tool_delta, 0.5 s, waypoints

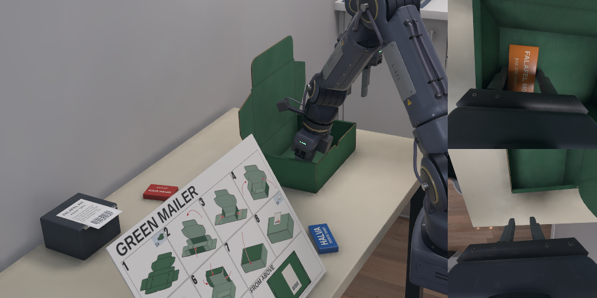R 293 697 1734, -5 99 -12, -87 1 49, 31. L 133 812 1542, -27 95 16, 50 0 87, 64. Base. Camera 832, -3 44 90, 100 6 0

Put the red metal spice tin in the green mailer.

R500500500500500500500 L534473420500502499508 B500500500
